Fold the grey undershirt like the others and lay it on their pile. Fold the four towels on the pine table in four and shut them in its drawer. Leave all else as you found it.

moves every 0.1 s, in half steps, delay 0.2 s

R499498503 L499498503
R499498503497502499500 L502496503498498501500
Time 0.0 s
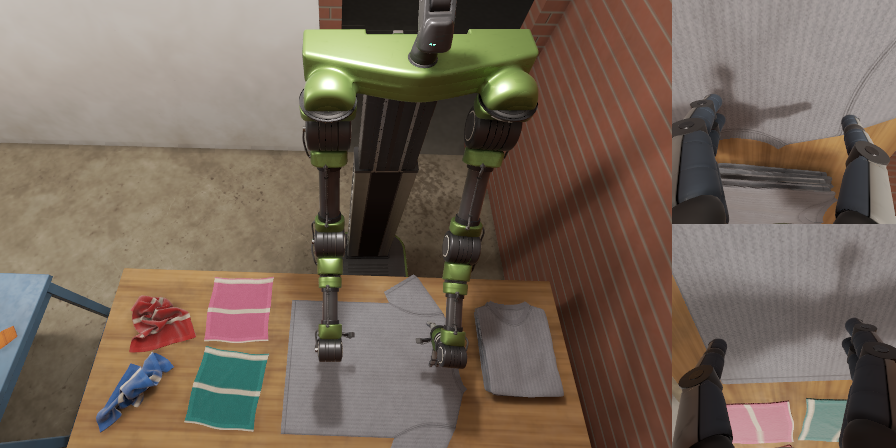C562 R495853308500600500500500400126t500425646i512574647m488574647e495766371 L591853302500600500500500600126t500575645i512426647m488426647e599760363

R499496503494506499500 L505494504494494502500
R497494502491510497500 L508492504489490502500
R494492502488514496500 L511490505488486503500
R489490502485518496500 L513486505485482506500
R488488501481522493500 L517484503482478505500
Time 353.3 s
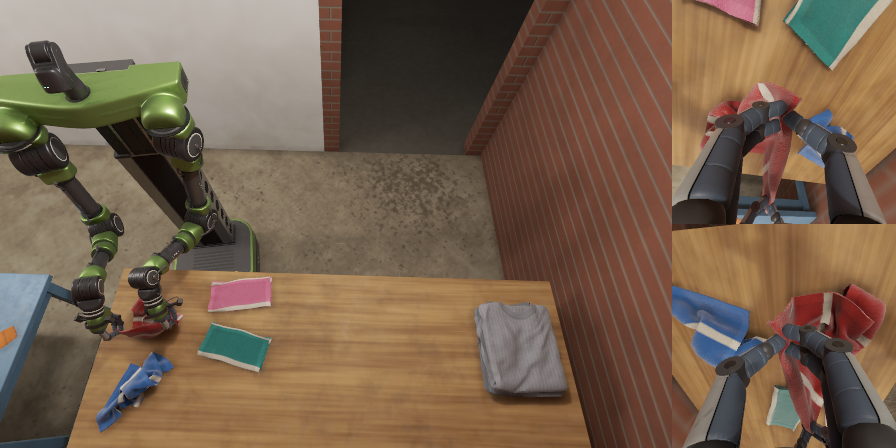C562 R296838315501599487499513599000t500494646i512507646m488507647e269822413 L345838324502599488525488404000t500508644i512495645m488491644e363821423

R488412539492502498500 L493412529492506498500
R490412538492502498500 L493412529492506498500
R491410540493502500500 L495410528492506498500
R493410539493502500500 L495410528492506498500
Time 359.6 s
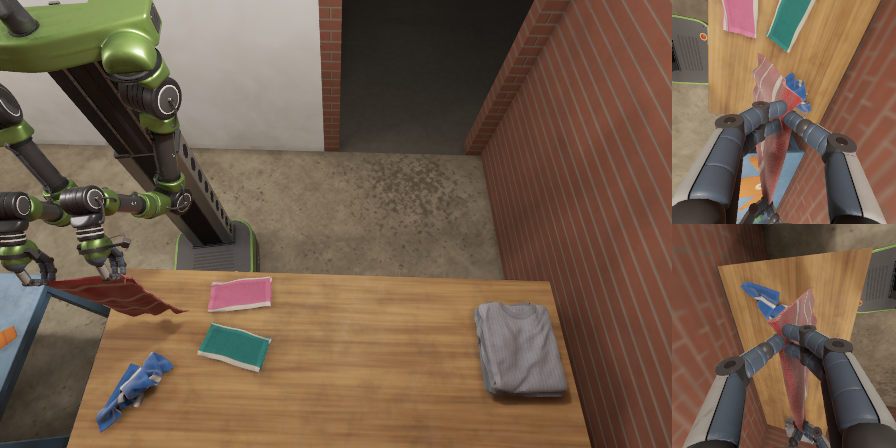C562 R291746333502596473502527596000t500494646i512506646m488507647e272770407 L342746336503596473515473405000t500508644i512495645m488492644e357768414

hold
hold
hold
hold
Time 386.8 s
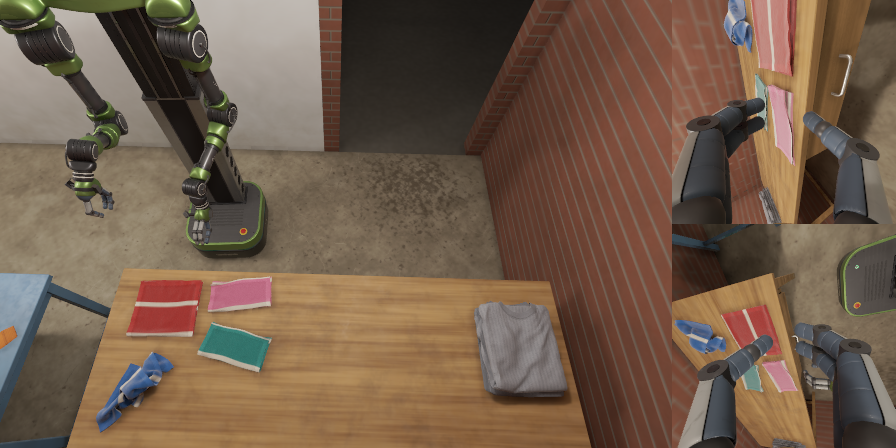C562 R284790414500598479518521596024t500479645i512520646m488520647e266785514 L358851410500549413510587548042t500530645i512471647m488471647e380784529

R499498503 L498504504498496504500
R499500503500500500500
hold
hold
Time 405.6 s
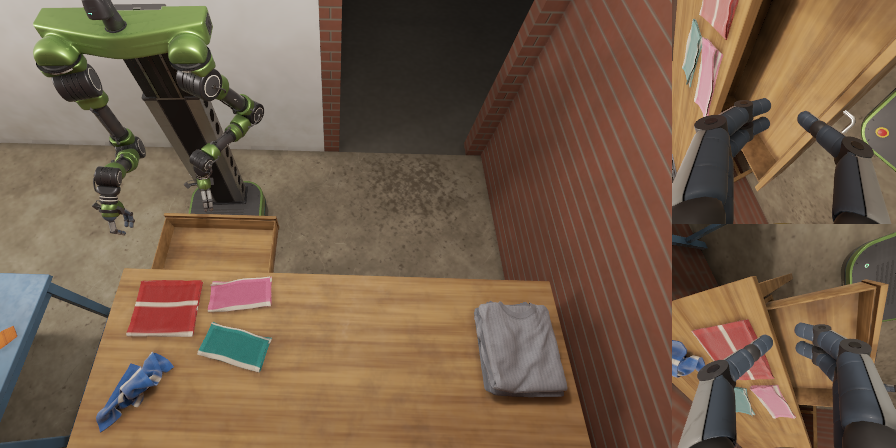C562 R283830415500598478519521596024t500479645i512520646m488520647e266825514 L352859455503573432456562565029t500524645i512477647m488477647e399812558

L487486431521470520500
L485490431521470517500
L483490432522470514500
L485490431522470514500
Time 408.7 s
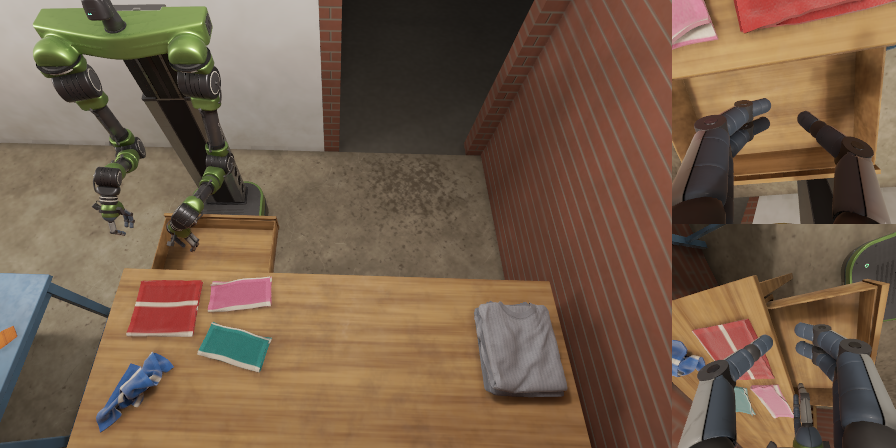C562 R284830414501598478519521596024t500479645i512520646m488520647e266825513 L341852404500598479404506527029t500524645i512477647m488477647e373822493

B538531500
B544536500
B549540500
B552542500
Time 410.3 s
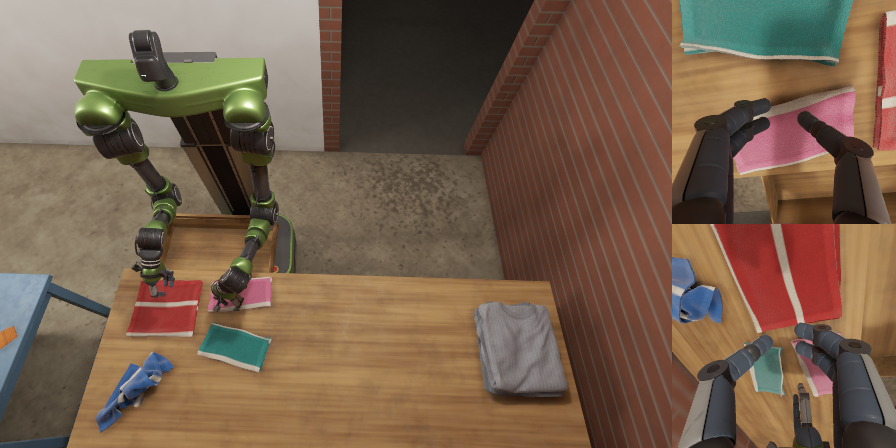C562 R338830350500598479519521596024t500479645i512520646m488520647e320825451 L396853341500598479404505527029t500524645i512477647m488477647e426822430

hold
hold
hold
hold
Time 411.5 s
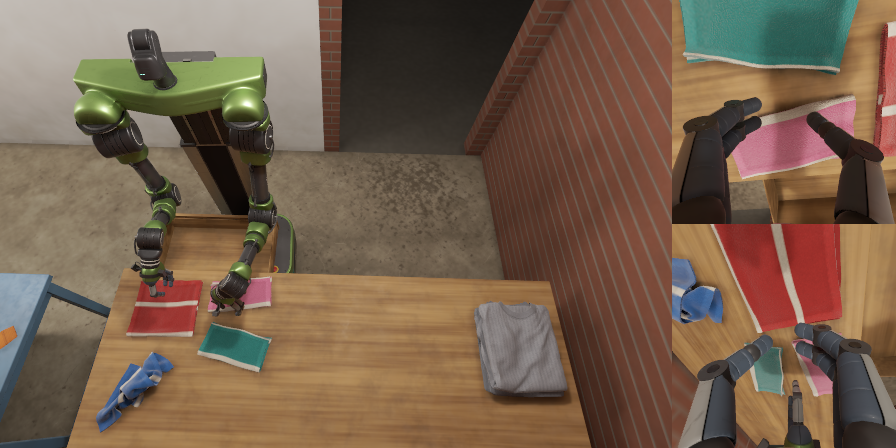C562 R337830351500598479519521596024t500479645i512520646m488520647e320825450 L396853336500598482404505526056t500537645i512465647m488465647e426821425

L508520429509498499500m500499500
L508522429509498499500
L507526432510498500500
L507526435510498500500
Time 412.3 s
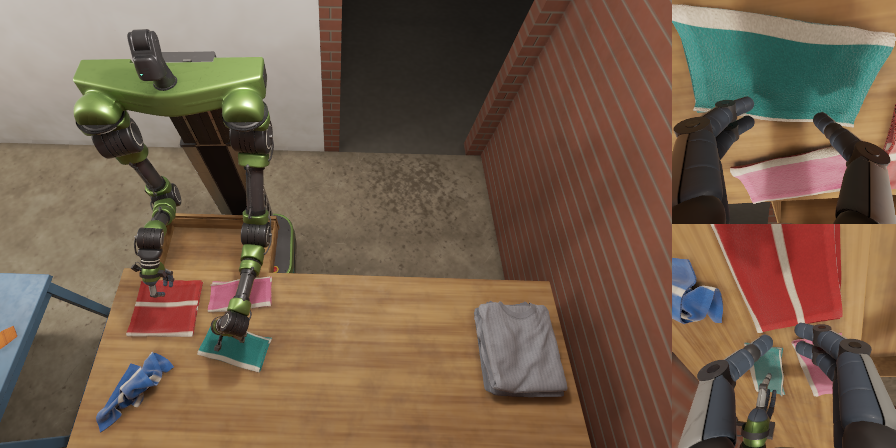C562 R337830351500598479519521596024t500479645i512520646m488520647e320825450 L398862312501600495403502525066t500542645i512459647m488459647e424807398

L503518479
hold
hold
hold
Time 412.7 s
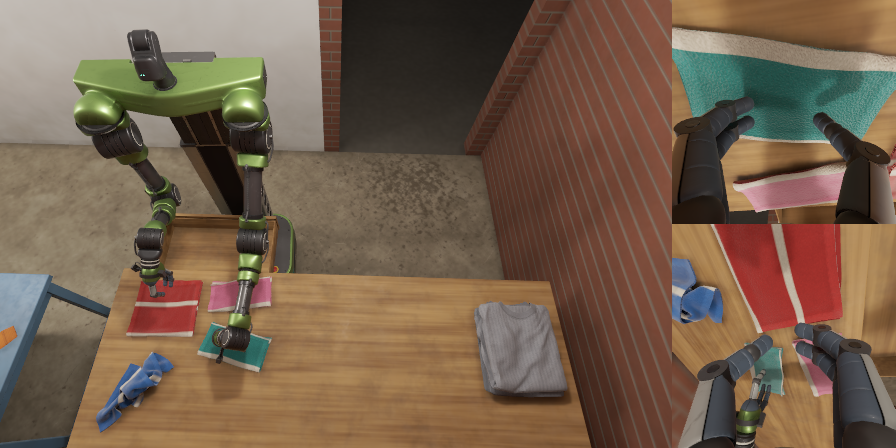C562 R337830351500598479519521596024t500479645i512520646m488520647e320825450 L398867305500600500403500525066t500542645i512459647m488459647e424798386

hold
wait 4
L499498506
hold
hold
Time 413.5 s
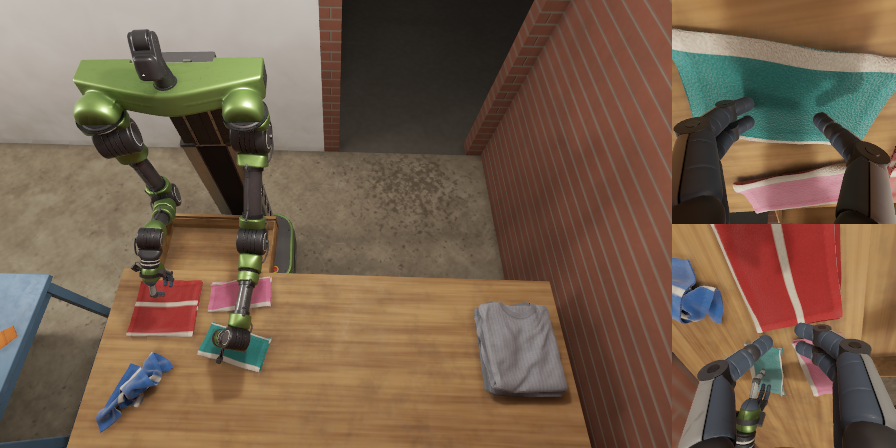C562 R337830351500598479519521596024t500479645i512520646m488520647e320825450 L398867305500600500403500525066t500542645i512459647m488459647e424797386

hold
hold
L499508503
L501518504
L501528504500498500500
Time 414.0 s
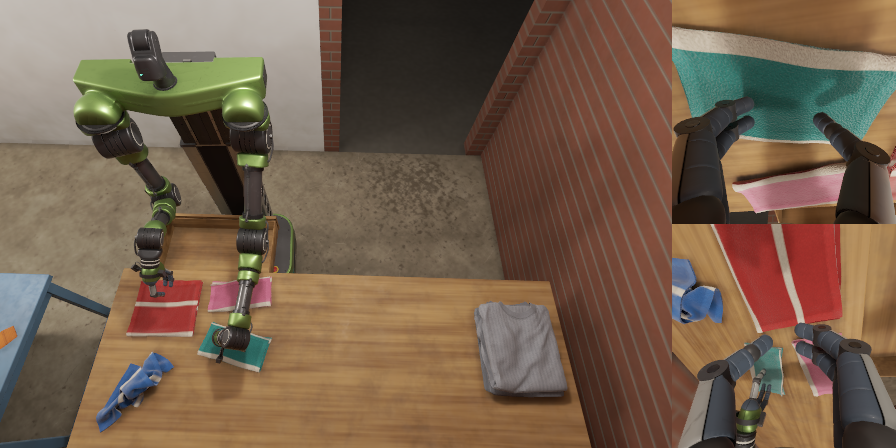C562 R337830351500598479519521596024t500479645i512520646m488520647e320825450 L398867306500600500403500525066t500542645i512459647m488459647e424798387

L502530506
L501530504
L500530507
L499524506
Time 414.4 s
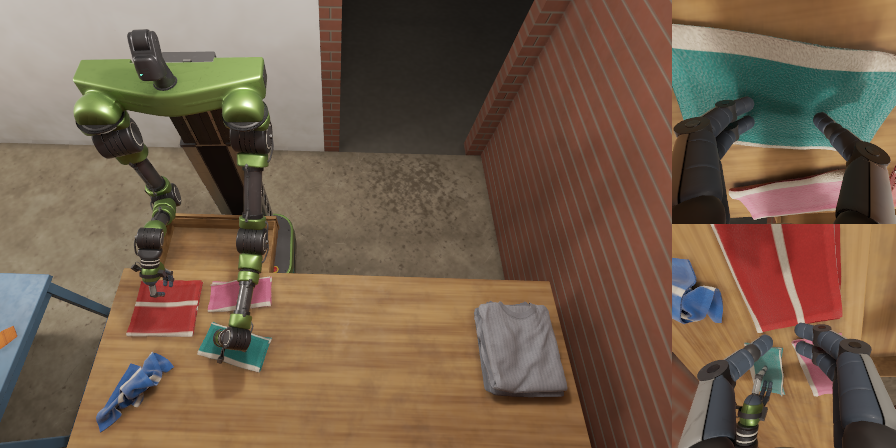C562 R337830351500598479519521596024t500479645i512520646m488520647e320825450 L398871306500600500403500524066t500542645i512459647m488459647e424797386

hold
L502512506
L502508506
R501500497
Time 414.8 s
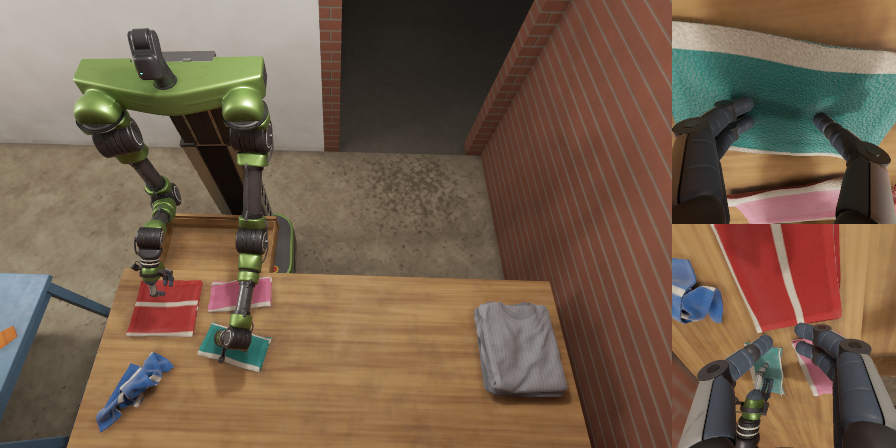C562 R337830351500598478519521596024t500479645i512520646m488520647e320825450 L398873306500600499403501524066t500542645i512459646m488459646e424796385

hold
L502506506t500501501
hold
hold
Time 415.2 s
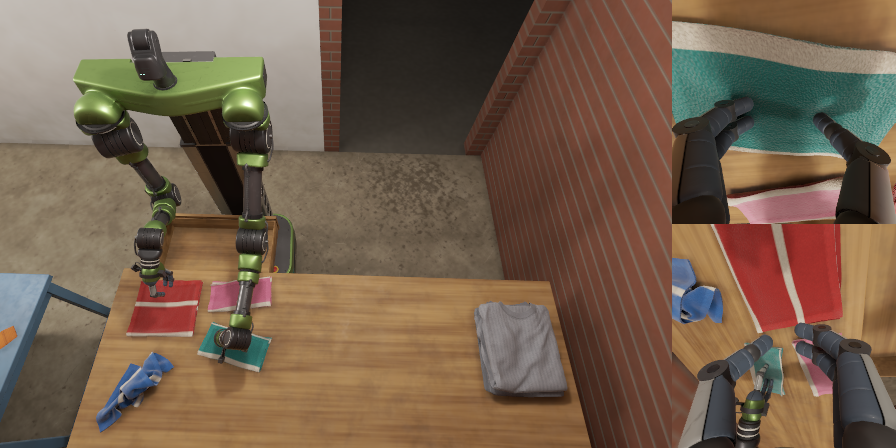C562 R337830351500598478519521596024t500479645i512520646m488520647e320825450 L398873306500600499403501524066t500542645i512459646m488459646e424797386

Lt500496500i500504500m500504500
Lt500495500i500505500m500505500
L499506506
Lt500495500i500505500m500505500
Lt500495499i500505500m500505500
Li500505500
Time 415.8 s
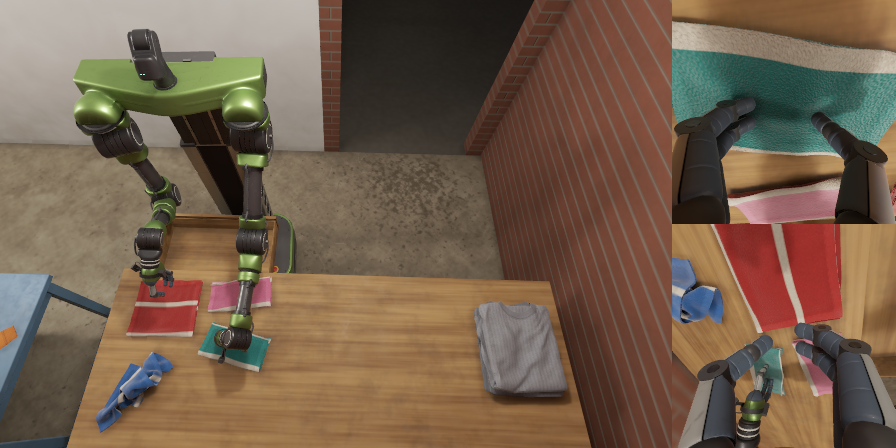C562 R337830351500598479519521596024t500479645i512520646m488520647e320825450 L398873306500600500403500524061t500539646i512461646m488461646e424797386

L502504506t500495500i500505500m500505500
Lt500495500i500505500
L502506506i500505500m500505500
Lt500495500i500505500
Li500505500m500505500
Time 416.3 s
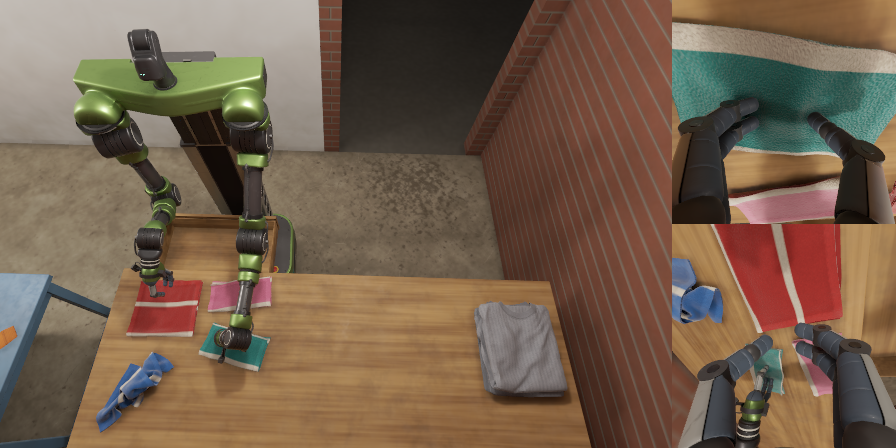C562 R337830351500598479519521596024t500479645i512520646m488520647e320825450 L398873306500600500403500524053t500535645i512465646m488465646e424797386

Lt500495500
Lt500495500i500505500m500504500
Lm500504500
Lt500496500i500505500m500504500
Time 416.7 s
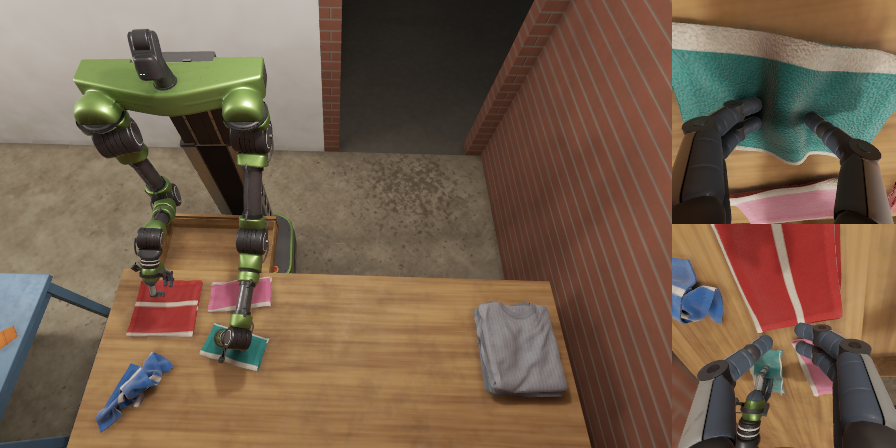C562 R337830351500598478519521596024t500479645i512520646m488520647e320825450 L398873306500600500403500524046t500531645i512468646m488468646e424797386

Lt500496500m500504500
L499504506t500496500i500505500m500504500
Lt500496500m500504500
L499506506t500496500i500504500m500504500
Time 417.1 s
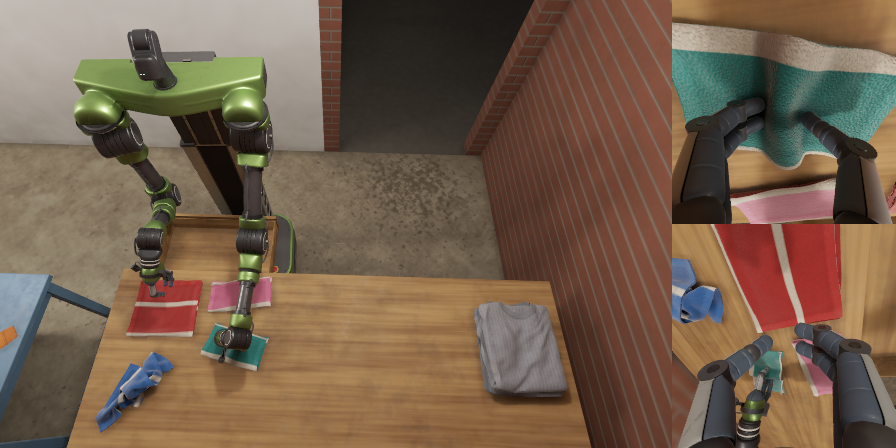C562 R337830351500598479519521596024t500479645i512520646m488520647e320825450 L398873306500600500403500524039t500527645i512471646m488470646e424797386

Lt500496500i500504500m500504500
Lt500496500i500504500m500504500
Lt500496500i500504500
Lt500496500i500504500m500504500
Lt500496500i500504500
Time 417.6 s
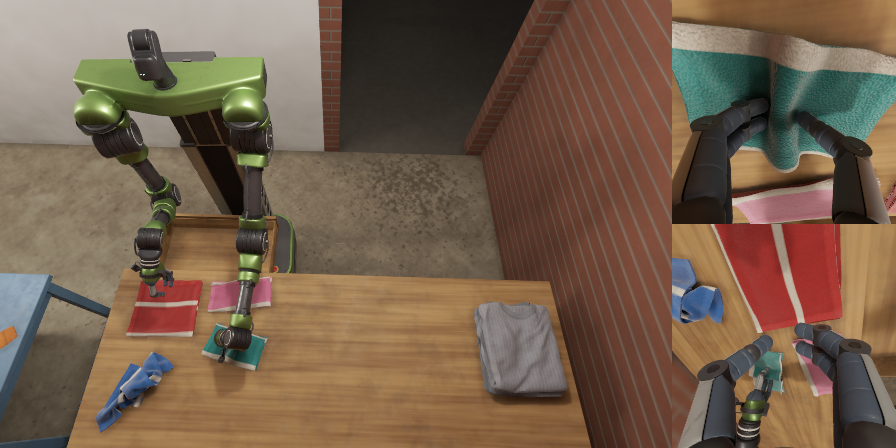C562 R337830351500598478519521596024t500479645i512520646m488520647e320825450 L398873306500600500403500524030t500522645i512476646m488475646e424797386

Lt500496500i500504500m500504500
Lt500496500i500504500
Lt500496500i500504500m500503500
L501504504t500496500i500504500m500503500
Lt500495500i500499500
L501506504m500503501
Lt500495500m500503501
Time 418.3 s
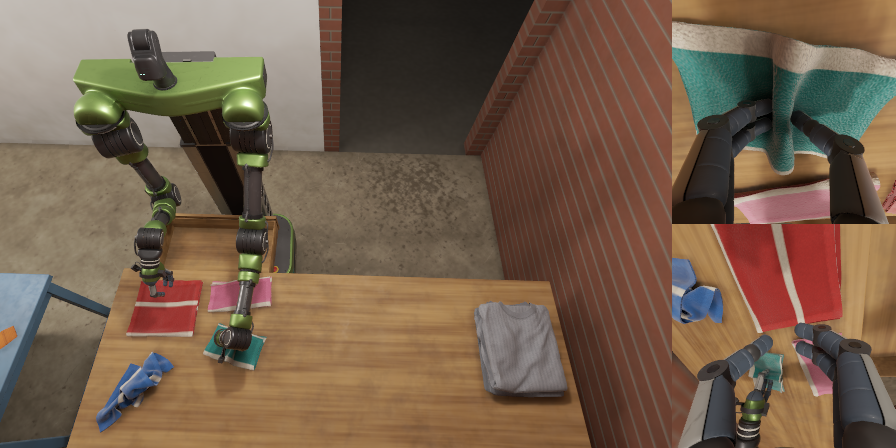C562 R337830351500598479519521596024t500479645i512520646m488520647e320825450 L398873306500600500403500524018t500515645i512481646m488480646e424797386

Lt500495500m500504501
Lt500495500m500505500
Lt500494500i500499501m500506500
L501506504t500494500m500502500
Lt500494497i500502499m500505498
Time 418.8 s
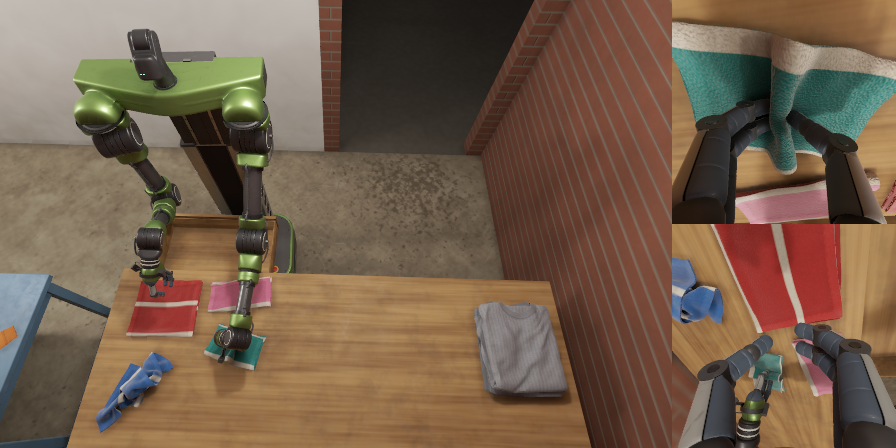C562 R337830351500598478519521596024t500479645i512520646m488520647e320825450 L398873306500600500403500524013t500511646i512480646m488481647e424797386

L502506506t500484492i500512497m500514495
Lt500476485i500520493m500522491
Lt500475484i500521492m500524490
Lt500476485m500522491
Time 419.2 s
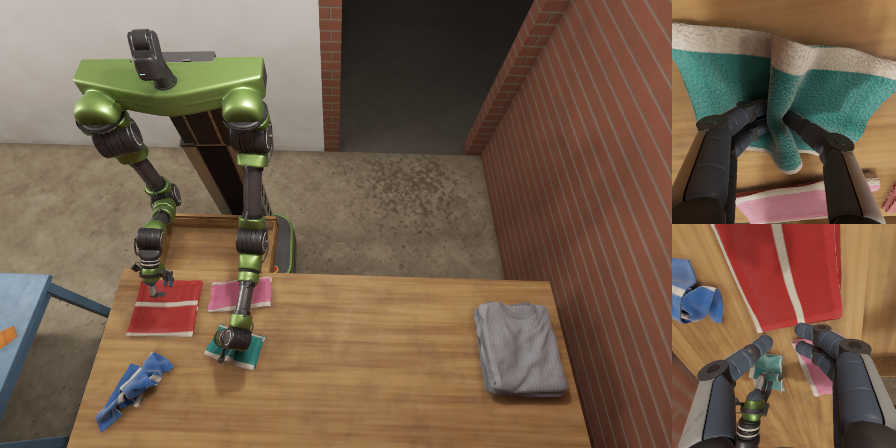C562 R337830351500598479519521596024t500479645i512520646m488520647e320825450 L398873306500600500403500524007t500506645i512481646m488483646e424797386

hold
hold
L501506504i500518493
hold
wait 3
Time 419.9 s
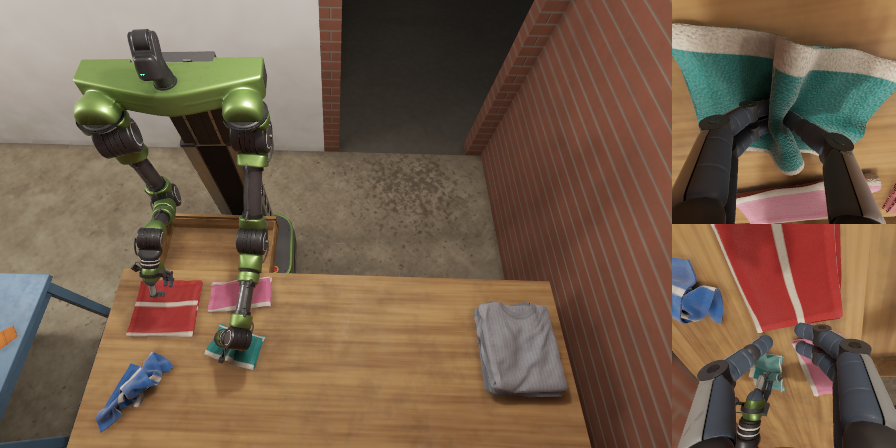C562 R337830351500598478519521596024t500479645i512520646m488520647e320825450 L398873306500600500403500524004t500505644i512483645m488484646e424797386

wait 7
R501496502 L499502506
R501486502e501488497 L499492506e499486498
R501472502e502472499 L499478506e499470498
R499454503e501456497 L501458504e499454498
R499440503e501448494 L499442503e500450500
R499434503e503448491 L499432503e500448500
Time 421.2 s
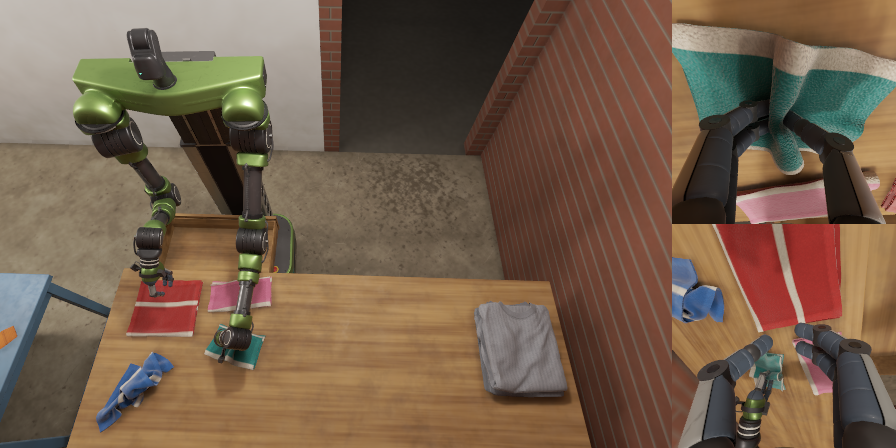C562 R337828351500598479519521596024t500479645i512520646m488520647e320823450 L398872306500600500403500524004t500505644i512483645m488485646e424796386

R499438503e502448492 L499436503e500448500
R499448503e501448497 L501446502e501446497
R501452502e500448500 L501450502e499444496
R501450502e500448500 L501450502e499444496
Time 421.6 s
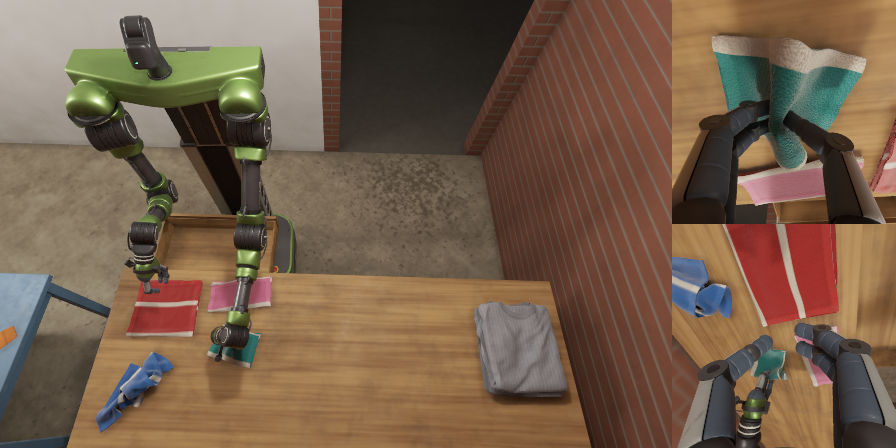C562 R337818351500598478519521596024t500479645i512520646m488520647e320815449 L398862307500600500403500524004t500505644i512483645m488485646e424788387

R501446502e501448497 L499444503e501444497
R499446503e501448497 L499446503e501444497
R499448503e501448497 L499446503e501444497
R499448503e501448497 L499448503e499444496
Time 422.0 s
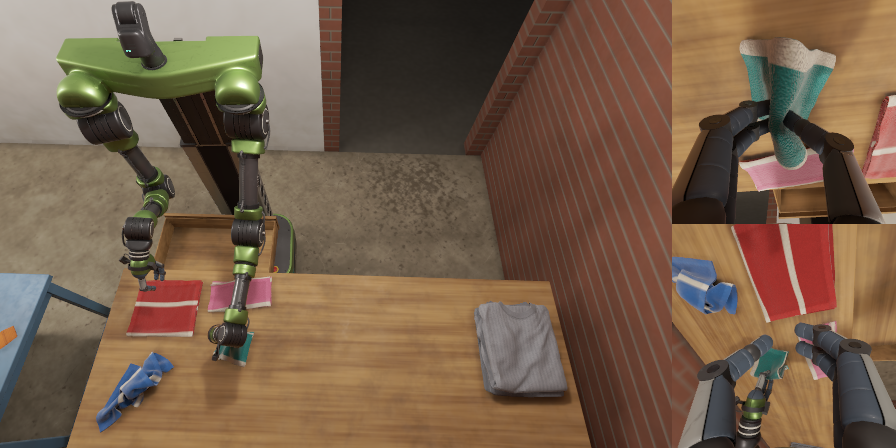C562 R337809351500598479519521596024t500479645i512520646m488520647e320806449 L398854306500600500403500524004t500505644i512483645m488485646e424779387

R501448502e501448497 L501448502e499444496
R501454502e498448501 L501454502e499442496
R501466502e499452506 L501464502e500446493
R499482503e499470506 Le500462493
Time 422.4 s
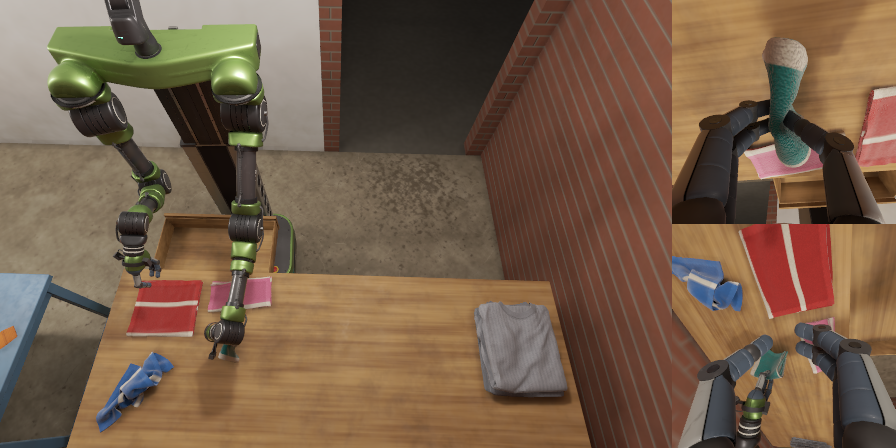C562 R337800351500598479519521596024t500479645i512520646m488520647e320797449 L398845306500600500403500524004t500505644i512483645m488485646e424770387

hold
hold
hold
hold
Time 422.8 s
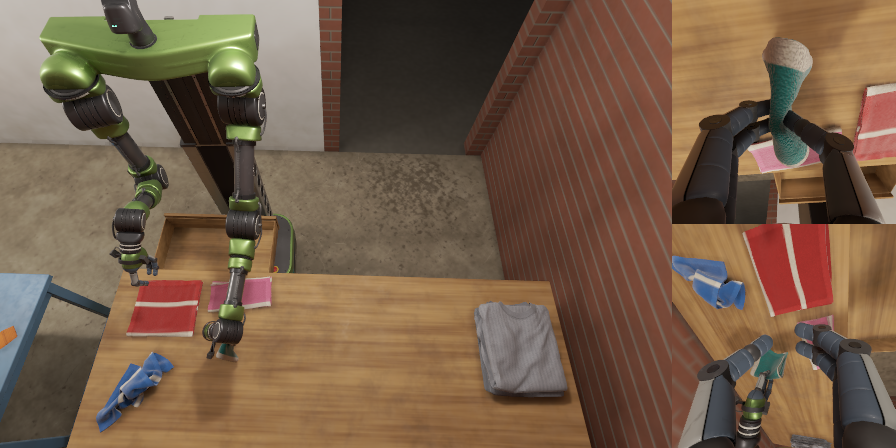C562 R337796351500598479519521596024t500479645i512520646m488520647e320791450 L398841306500600500403500524004t500505644i512483645m488485646e424763386

hold
hold
hold
hold
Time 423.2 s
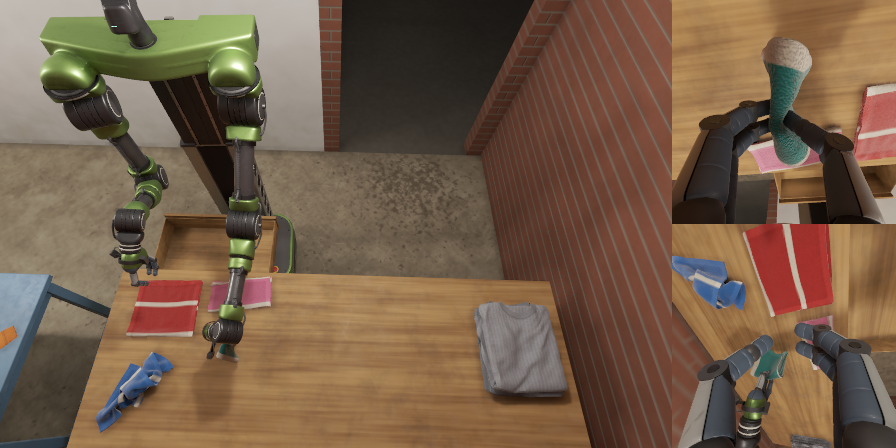C562 R337796351500598479519521596024t500479645i512520646m488520647e320791450 L398841306500600500403500524004t500505644i512483645m488485646e424764386

hold
hold
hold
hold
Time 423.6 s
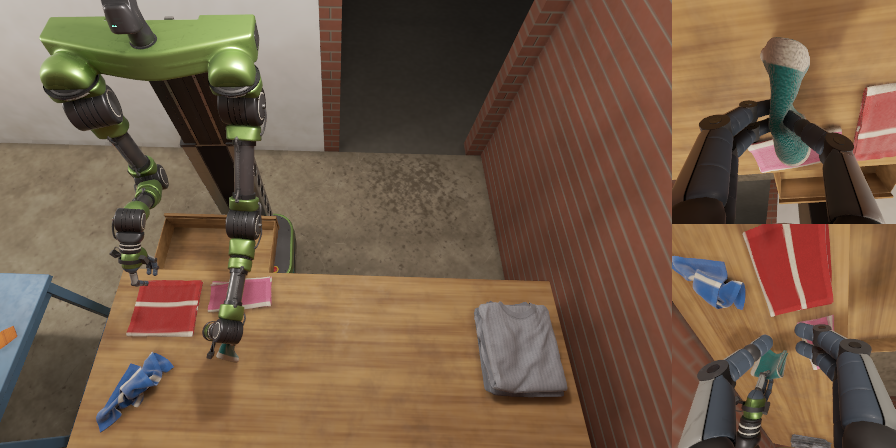C562 R337796351500598479519521596024t500479645i512520646m488520647e320791450 L398841306500600500403500524004t500505644i512483645m488485646e424764386

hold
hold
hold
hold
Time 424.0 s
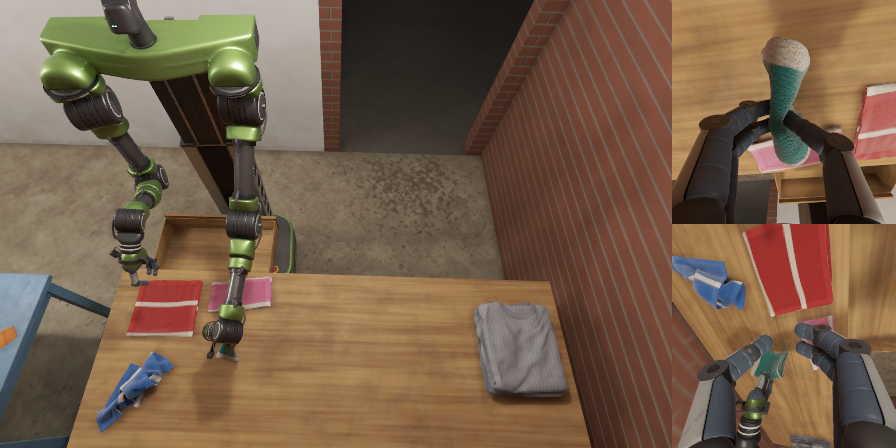C562 R337796351500598479519521596024t500479645i512520646m488520647e320791450 L398841306500600500403500524004t500505644i512483645m488485646e424764386

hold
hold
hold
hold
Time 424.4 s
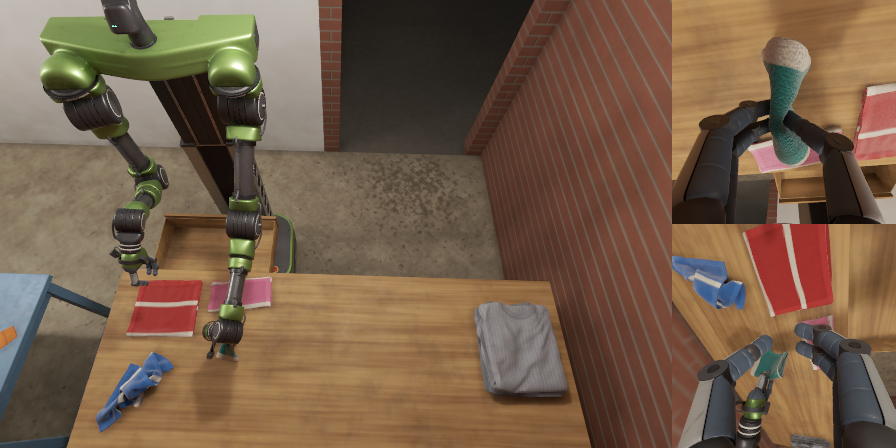C562 R337796351500598479519521596024t500479645i512520646m488520647e320791450 L398841306500600500403500524004t500505644i512483645m488485646e424764386

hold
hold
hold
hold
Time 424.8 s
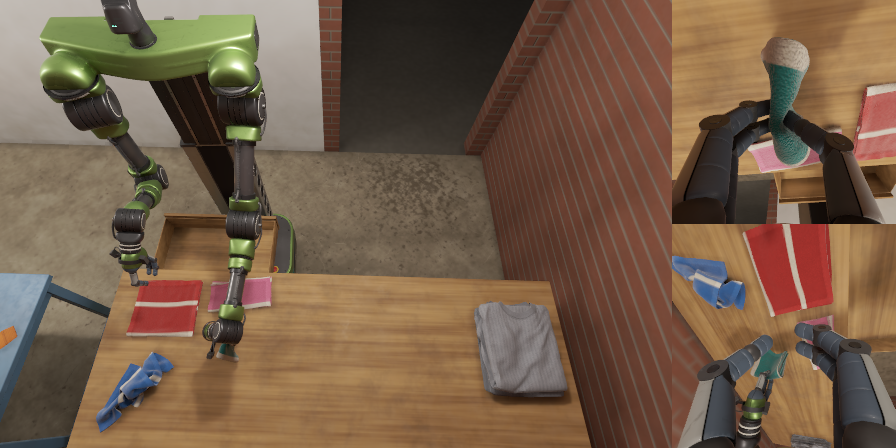C562 R337796351500598479519521596024t500479645i512520646m488520647e320791450 L398841306500600500403500524004t500505644i512483645m488485646e424764386

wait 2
L499498513
L500496524497498499500
L500496539
L499496549496496498500
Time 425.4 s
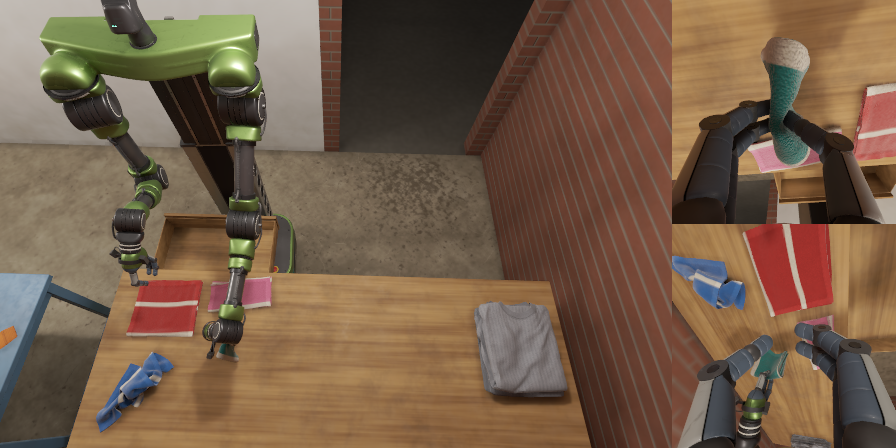C562 R337796351500598479519521596024t500479645i512520646m488520647e320791450 L398841307500600500403500524004t500505644i512483645m488485646e424764386

L500496558
L499496563496496498500
L501496572494496499500
L499496580494496499500
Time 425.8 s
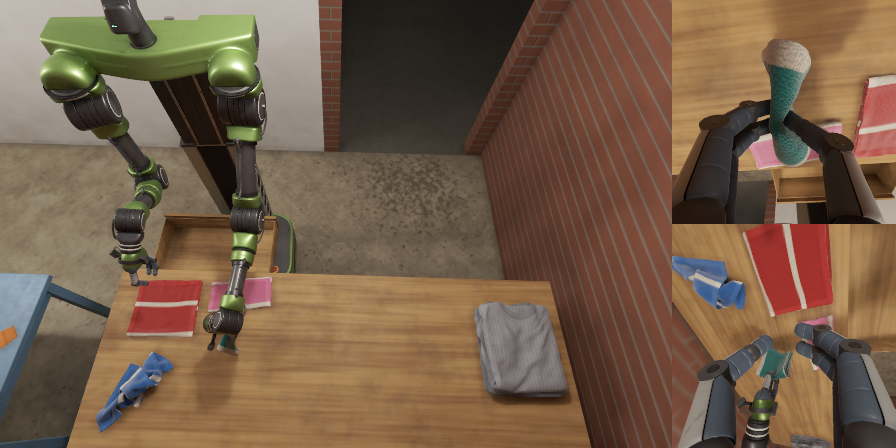C562 R337796351500598479519521596024t500479645i512520646m488520647e320791450 L398840314501600498403501522004t500505644i512483645m488485646e424772396

L499498588494496499500
L500498592496494498500
L499498595495494496500
L499498595495494496500
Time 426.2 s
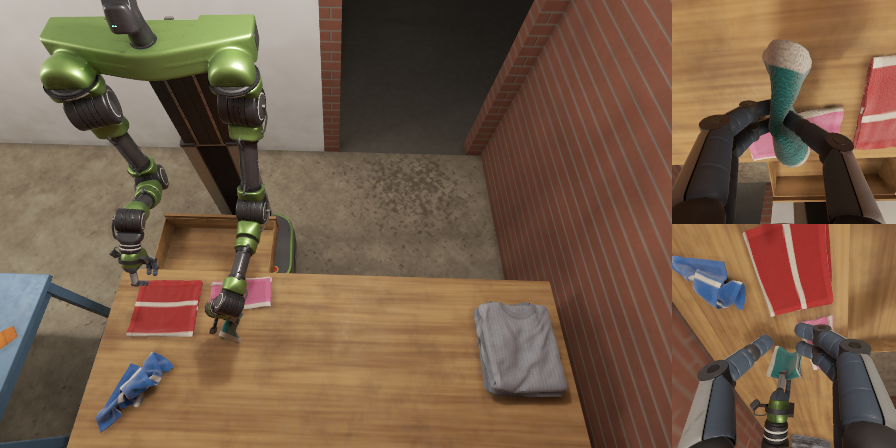C562 R337796351500598479519521596024t500479645i512520646m488520647e320791450 L398840326502600495402503520004t500505644i512483645m488485646e425782412

L498498593493496497500
L499500595494494499500
L499500595494494499500
L499500595495494496500
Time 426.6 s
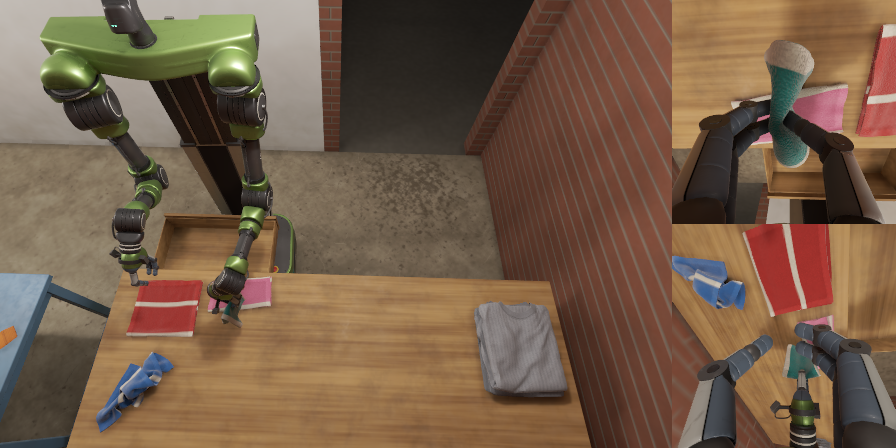C562 R337796351500598479519521596024t500479645i512520646m488520647e320791450 L398839342504600492402505517004t500505644i512483645m488485646e427788429

L499498595497496495500
L499500595498494494500
L498500598500494490500
L498502600502494489500
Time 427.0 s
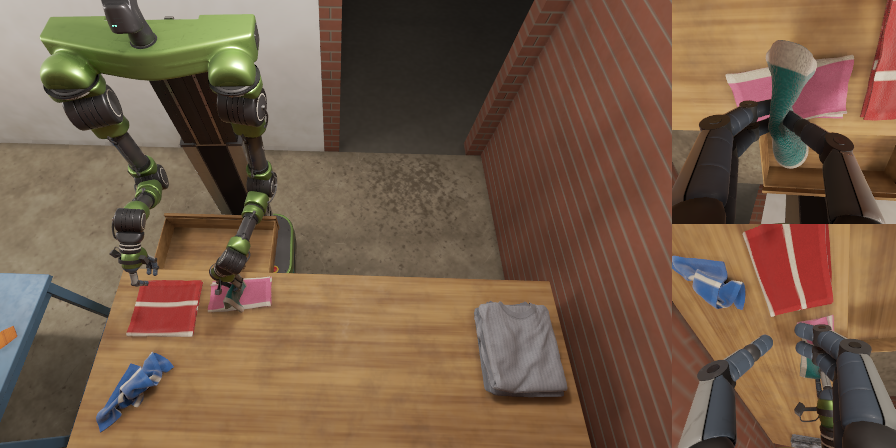C562 R337796351500598479519521596024t500479645i512520646m488520647e320791450 L398840358506599488401508513004t500505644i512483645m488485646e429791446

L499502602502494489500
L500504604502494489500
L500504604502494489500
L499506602502494489500
